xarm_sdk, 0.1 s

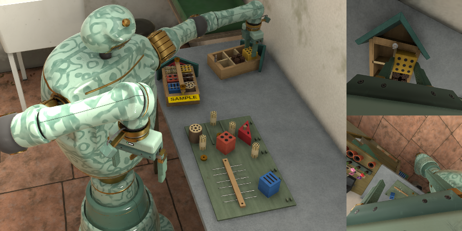R 440 -261 456, -1 0 -100, -96 -26 1, 110. L 114 807 88, 0 0 -100, 89 -45 0, 51. Base. Camera 968 -748 1262, -48 57 -67, 77 64 -2
right.set_servo_cartesian([440.2, -260.8, 456.1, 179.7, 0.2, -74.6])
right.set_gripper_position(850)
left.set_servo_cartesian([113.7, 806.9, 88.4, -179.8, 0.1, 63.0])
left.set_gripper_position(395)
base.move(0.0, 0.0, 0.0)

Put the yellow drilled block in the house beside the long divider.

right.set_servo_cartesian([440.5, -261.1, 455.9, 179.7, 0.2, -74.6])
left.set_servo_cartesian([114.0, 807.1, 84.0, -179.8, 0.1, 63.0])
left.set_gripper_position(348)
base.move(-0.1, 0.0, 0.0)
